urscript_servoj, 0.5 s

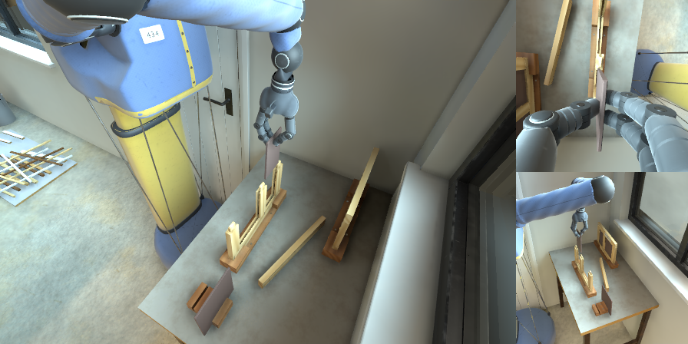R joints 110 17 -108 123 -70 14 4, 557 26 392, -7 -3 -100, -98 -16 8, 0, tips 0 -13 176, 15 10 178, -15 10 178. Torso joints 925. Base. Camera 922 -527 929, -42 55 -72, 79 62 2
servoj([1.9267, 0.3043, -1.8909, 2.1387, -1.2254, 0.2481, 0.0720])
rq_move(255)
set_thumb([0.000, -0.013, 0.176])
set_index([0.015, 0.010, 0.178])
set_middle([-0.015, 0.010, 0.178])
set_torso([0.925])
set_base([0.000, 0.000, 0.0000])

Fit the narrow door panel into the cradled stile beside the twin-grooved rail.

servoj([1.8864, 0.2937, -1.9267, 2.1378, -1.2017, 0.1924, 0.0734])
set_thumb([0.000, 0.007, 0.166])
set_index([0.015, -0.006, 0.171])
set_middle([-0.015, -0.006, 0.170])
set_base([0.000, 0.000, -0.0001])
